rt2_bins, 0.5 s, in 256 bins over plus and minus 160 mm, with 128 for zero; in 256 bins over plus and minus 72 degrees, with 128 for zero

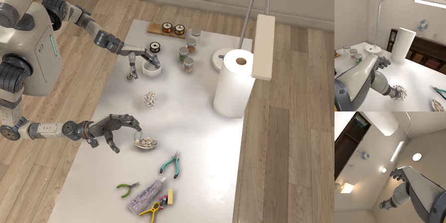R 467 -240 244, 79 -57 23, 50 81 30, 86, tips 15 -4 124, 21 97 125, 4 97 125, -12 98 122, -28 98 106. L 433 155 159, 59 -55 -60, -75 -65 -14, 88, tips 15 5 125, 21 -98 125, 4 -99 125, -12 -99 122, -28 -98 106. Camera 702 -867 1280, -10 59 -80, 98 21 4

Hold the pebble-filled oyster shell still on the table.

0 135 155 98 223 133 142 27 128 128 128 128 128 128 128 128 128 128 128 128 128 128 128 133 113 83 135 133 122 21 128 128 128 128 128 128 128 128 128 128 128 128 128 128 128
